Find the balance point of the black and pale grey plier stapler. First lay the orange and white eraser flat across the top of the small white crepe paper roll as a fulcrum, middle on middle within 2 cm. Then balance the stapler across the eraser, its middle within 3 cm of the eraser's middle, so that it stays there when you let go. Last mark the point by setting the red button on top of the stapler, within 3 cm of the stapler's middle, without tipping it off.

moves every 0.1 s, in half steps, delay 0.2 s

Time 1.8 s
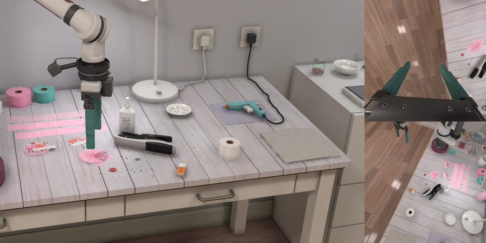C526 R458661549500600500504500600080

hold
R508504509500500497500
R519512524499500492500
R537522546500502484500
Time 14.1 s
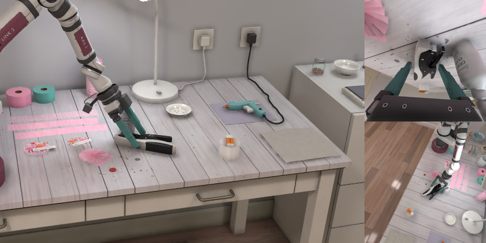C526 R480716647556582490518500598073

R500502500
hold
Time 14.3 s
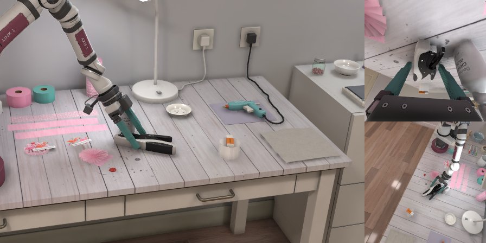C526 R480717647556582490518500598073

R500500500500500500460
R500500500500500500460
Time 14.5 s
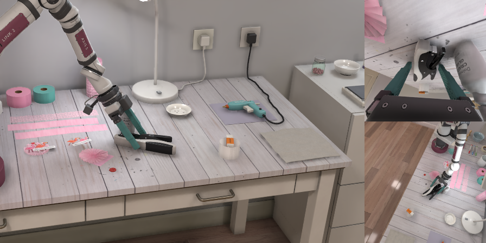C526 R480717647556582490518500598073

R500500500500500500460
R500500500500500500490
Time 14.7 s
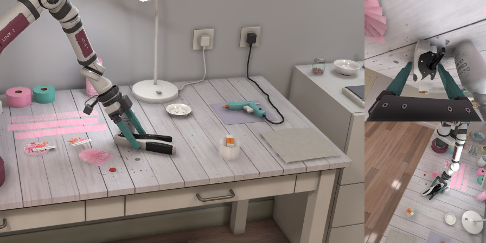C526 R480717647556582490518500598062

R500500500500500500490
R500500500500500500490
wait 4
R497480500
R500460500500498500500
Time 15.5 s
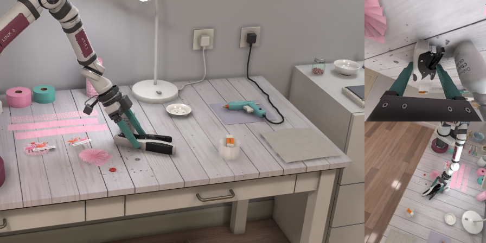C526 R480717647556582490518500598061

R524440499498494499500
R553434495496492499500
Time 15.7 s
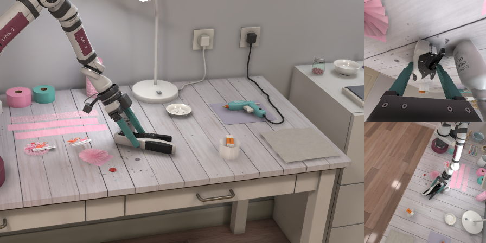C526 R480713647556582490517500598061

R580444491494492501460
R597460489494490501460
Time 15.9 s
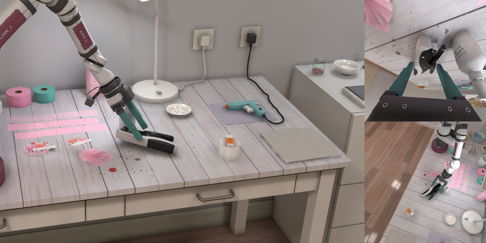C526 R483708647556582491515500599062

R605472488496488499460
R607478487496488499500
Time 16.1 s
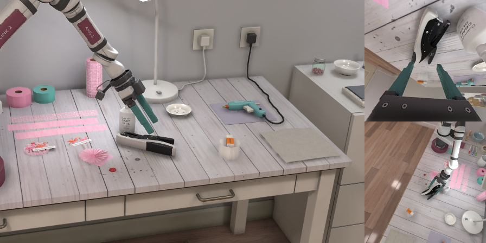C526 R492703646556582491512502599062

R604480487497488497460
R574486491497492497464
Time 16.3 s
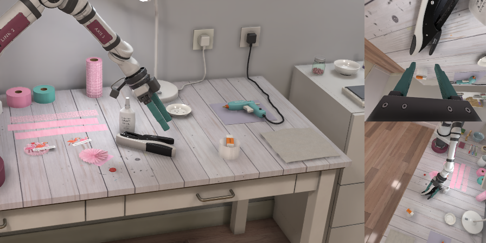C526 R505700645556582493507504600037

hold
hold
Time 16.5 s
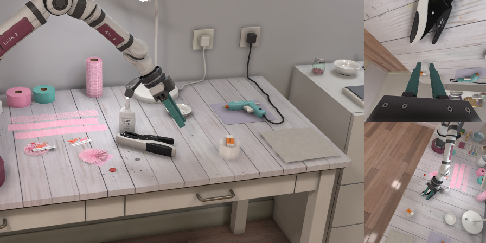C526 R513698644556582494504505600015

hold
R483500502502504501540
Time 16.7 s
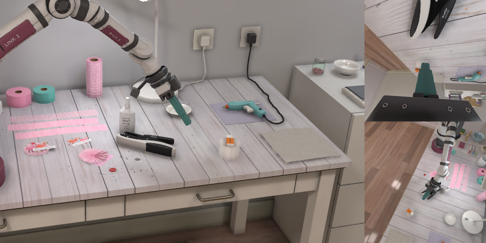C526 R515698643557582493504506600000

R461500504502510504540
R434502508503516505540
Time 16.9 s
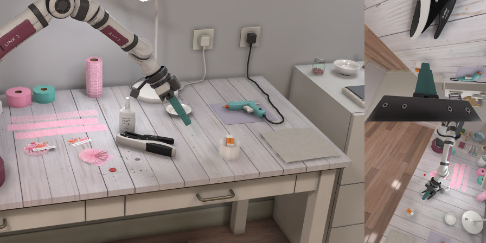C526 R514698643557582493504505600000

R413504511503522505540
R400506511505524507540
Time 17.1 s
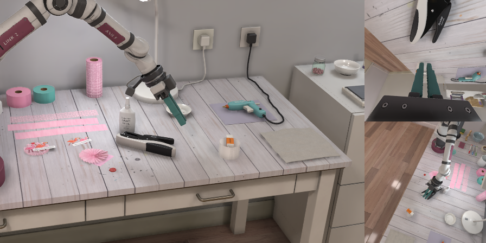C526 R507698644555583491510504599022

R396508510505526507536
R401514510505526507500
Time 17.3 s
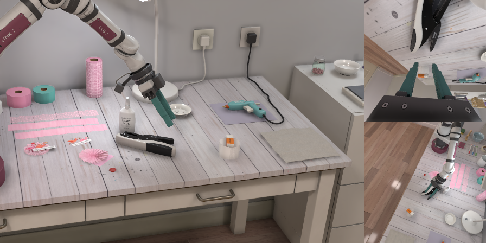C526 R497698646553584488518503598051

R413518509505522507500
R441524506503516505500
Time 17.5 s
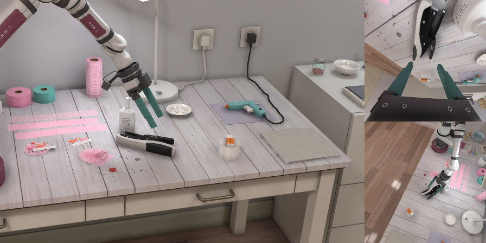C526 R487699647550585485527501596073

R470526502
R490520500500504503500
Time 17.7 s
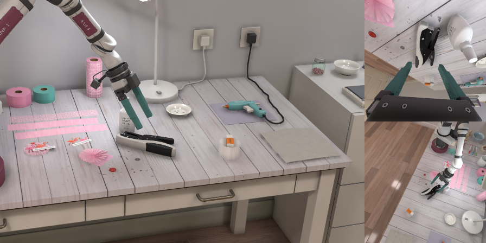C526 R480702647548586483532500595073

R497512500
hold
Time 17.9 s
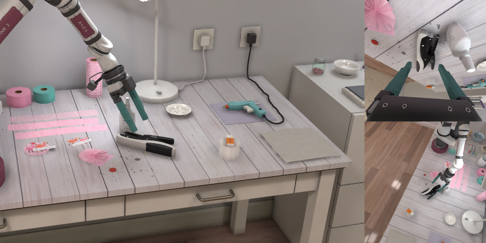C526 R479704647547586483534500594073

hold
hold
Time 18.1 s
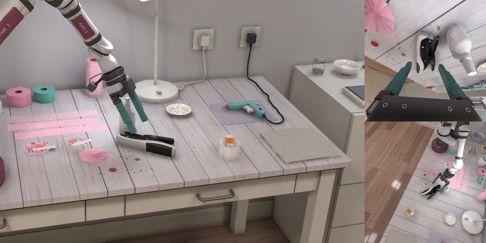C526 R479705647547587483534500594073

R503516500
R507532498
R508546496500498500500
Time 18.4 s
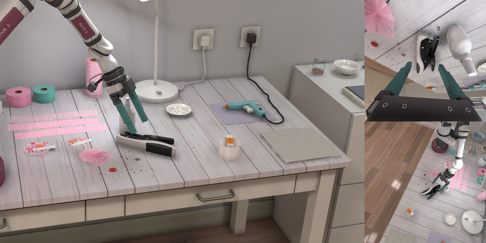C526 R479705647547587483534500594073

R508550496
R505544497
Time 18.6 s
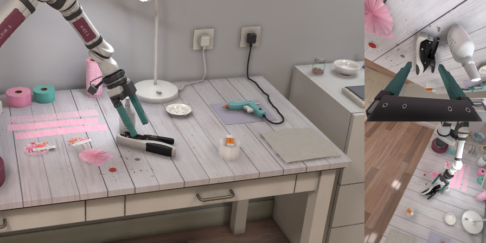C526 R480709647547587483534500594073

R504530498
R503516500
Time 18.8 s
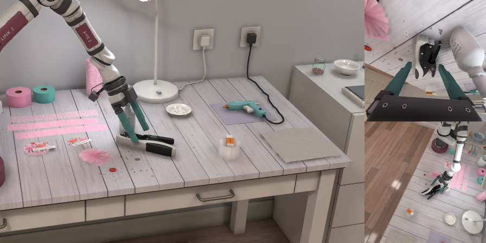C526 R481713647547587483533501594073

R502508501
hold
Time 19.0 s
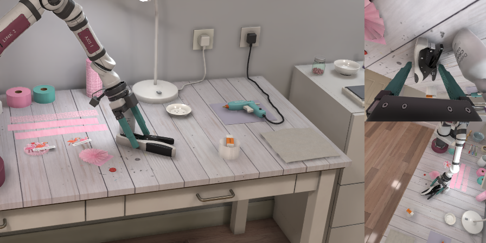C526 R481716647547587483533501594073

hold
R500500500500500500460
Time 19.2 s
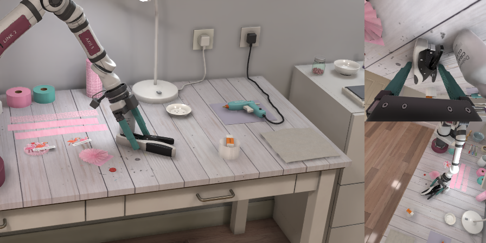C526 R481717647547587483533500594073

R500500500500500500460
R500500500500500500460
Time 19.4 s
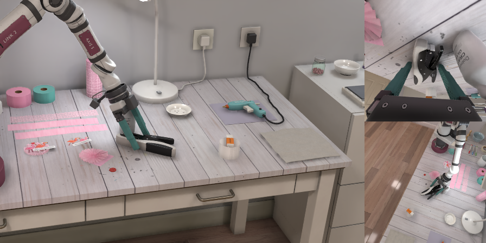C526 R481718647547587483533500594073

R500500500500500500460
R500500500500500500490
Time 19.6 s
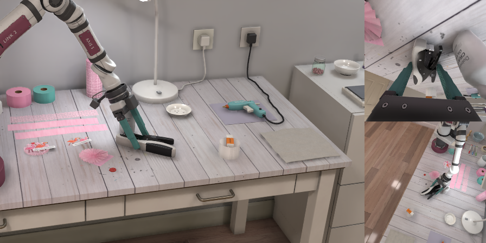C526 R481718647547587483533500594062

R500500500500500500490
R500500500500500500490
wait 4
R501486498
R501470498
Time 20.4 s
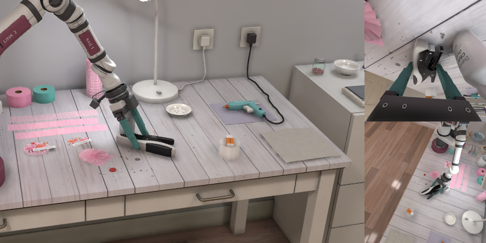C526 R481718647547587483533500594061

R508456499500496500500
R514452499498494499500
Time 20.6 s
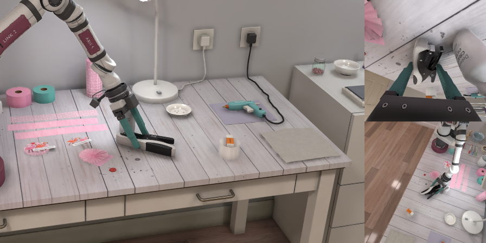C526 R481716647547587483533500594061

R517460498498494499500
R514472499498494499500
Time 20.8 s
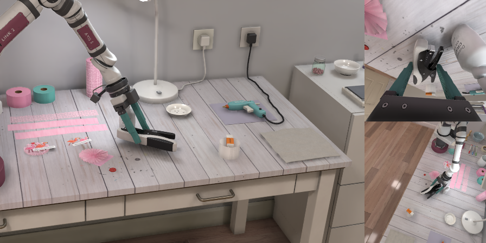C526 R482711646547587484531500595061

R508486499
R504492501
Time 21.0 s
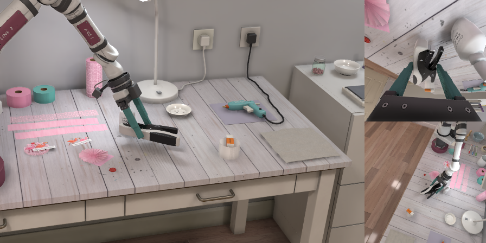C526 R484708646547587485529501596061

hold
hold
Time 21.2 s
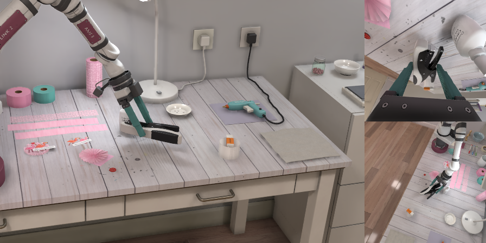C526 R485707646548587485528501596061

R500498500
hold
R503496500
R515488497498496499500
R535480495498490499500
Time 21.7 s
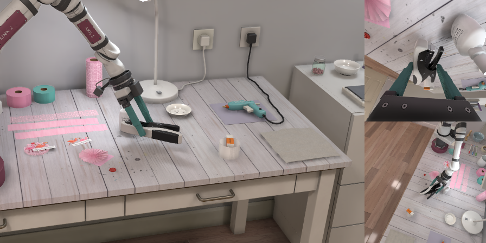C526 R485706646548587485528501596061

R564476491497482500500
R587476489497478500500
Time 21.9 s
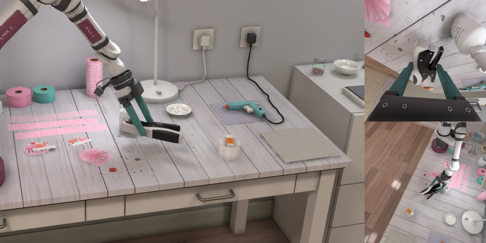C526 R486706646548587485527501596061

R600476489496474499500
R601478487494474498500
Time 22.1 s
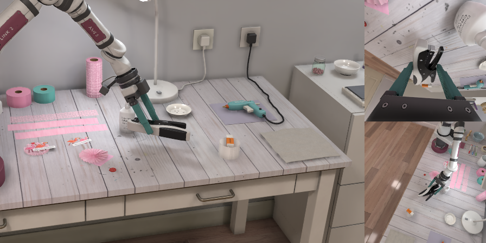C526 R492703645548587488522502598061

R601478487494474498500
R598480487495476496500
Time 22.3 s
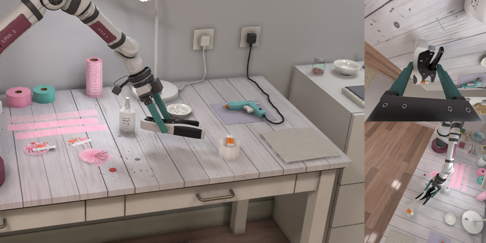C526 R502701644549587491513503599061

R598482487497476497500
R595484488497476497500
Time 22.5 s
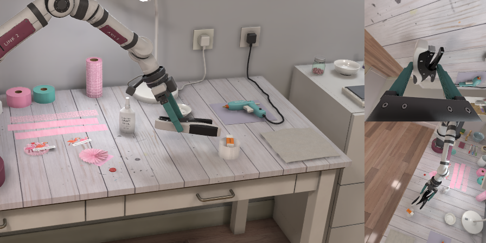C526 R512699643549587494503505600061

R590490488495476496500
R580498491497480495500
